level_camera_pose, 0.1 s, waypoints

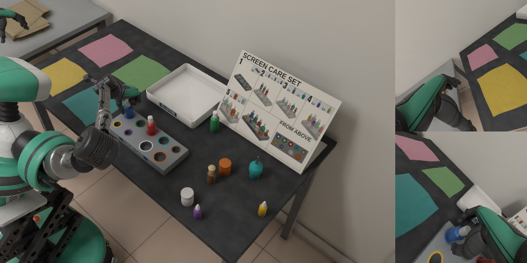R -266 1037 1045, 0 100 -1, 51 1 86, 48, tips 15 15 124, 24 78 125, 6 78 125, -10 40 66, -21 39 60. L -761 909 1347, 0 100 0, -56 0 -83, 96, tips 15 12 123, 21 -106 124, 4 -106 125, -13 -107 122, -28 -104 102. Base. Camera 1124, 1 75 66, 100 -1 0
R434759511500600499551501586048t500500500i500500500m500500500r500500500l500500500 L310727587500600500444500417096t500500500i500500500m500500500r500500500l500500500 B500500500

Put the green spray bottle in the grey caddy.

R434758511500600499551501586047i500499500r500499498
